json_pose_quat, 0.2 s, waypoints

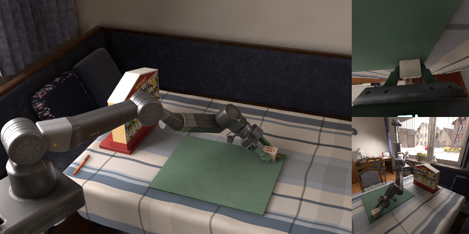R 851 -411 29, 27 -72 -64, 94 35 0, 55. Base. Camera -463 -1225 1134, 60 61 -52, 69 -72 -5
{"arm": {"position": [0.851, -0.411, 0.029], "rotation": [0.349, 0.517, 0.743, -0.242], "gripper": 0.055}, "base": [0.000, 0.000, 0.000]}

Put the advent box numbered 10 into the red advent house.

{"arm": {"position": [0.851, -0.410, 0.029], "gripper": 0.051}}
